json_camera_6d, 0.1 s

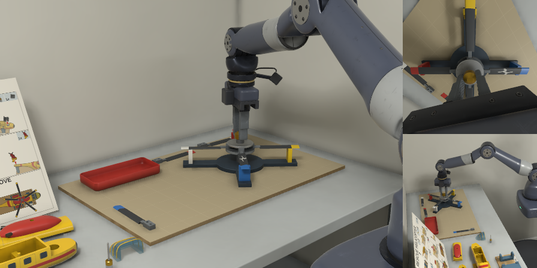R 96 -3 1434, 0 95 31, 31 29 -91, 27. Base. Camera 533, -1 -95 -31
{"arm": {"position": [0.096, -0.003, 1.434], "rotation": [0.951, -0.095, 0.295, 0.310, 0.290, -0.905], "gripper": 0.027}, "base": [0.000, 0.000, 0.000]}

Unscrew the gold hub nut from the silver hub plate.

{"arm": {"position": [0.095, -0.003, 1.434], "rotation": [0.668, -0.230, 0.707, 0.744, 0.207, -0.635], "gripper": 0.000}, "base": [0.000, 0.000, 0.000]}
